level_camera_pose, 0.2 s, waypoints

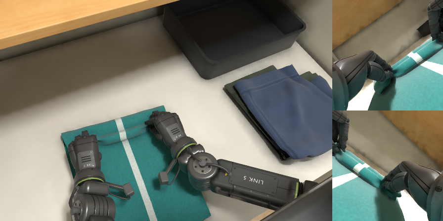R 49 711 405, -41 75 53, -35 -66 67, 0, tips 13 33 105, 18 44 106, 2 43 106, -11 39 103, -24 40 92. L -93 711 347, -10 74 66, 25 66 -71, 0, tips 14 -33 105, 19 -45 106, 3 -43 106, -11 -39 102, -23 -40 92. Base. Camera 737, 11 84 53, 99 -13 0
R512678351459575553465434567000t500500500i500500500m500500500r500500500l500500500 L477678337490574566525566429000t500500500i500500500m500500500r500500500l500500500 B500500500

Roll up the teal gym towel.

R513676350466586539459449575052t499472498i499529498m502528498r498531500l500531501 L477676335494586551526551418053t498529499i498473498m500471497r500469500l499471501
